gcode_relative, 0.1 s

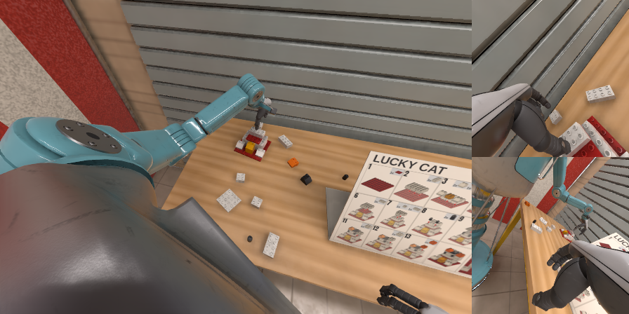R 343 -230 80, 3 17 -98, 17 97 17, 60, tips 15 10 125, 21 84 126, 4 85 125. L 604 379 106, 0 0 -100, -96 -27 0, 49, tips 15 -3 125, 15 -91 126, 6 -44 74. Base. Head 45 52. Camera 125 53 587, 43 43 -79, 71 -71 0

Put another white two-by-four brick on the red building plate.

T2 G91 G1 X-12.8 Y-12.4 Z1.3 A0.0 B-0.1 C-5.6 S52.6
